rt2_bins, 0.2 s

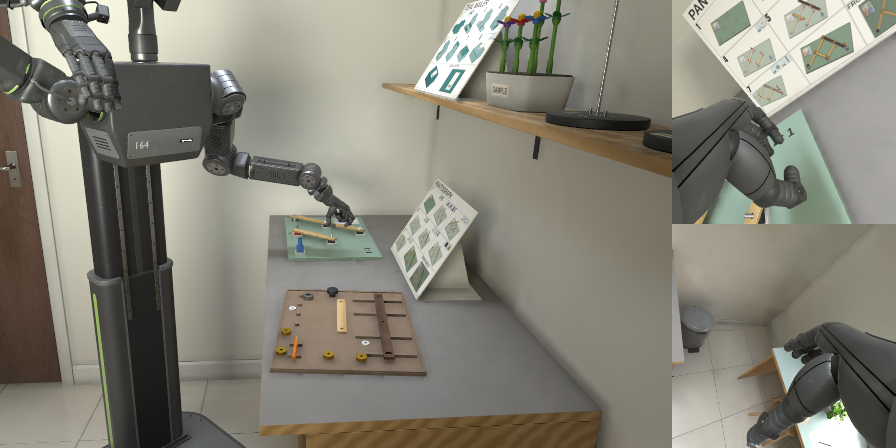R 452 -305 582, 0 0 -100, 100 0 0, 81, tips 13 -10 103, 18 89 104, 3 90 105, -11 90 102, -24 88 86. L 173 586 116, 3 0 -100, -55 -84 -2, 17, tips 14 -19 91, 14 -59 92, 5 -37 62, -9 -34 55, -18 -33 50. Base. Camera 1264 -676 657, -63 72 -30, 74 67 3

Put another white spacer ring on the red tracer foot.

0 128 128 128 128 128 128 0 128 128 128 128 128 128 128 128 128 128 128 128 128 128 128 146 87 124 128 129 87 201 128 128 128 128 128 128 128 128 128 128 128 128 128 128 128 128 128 128
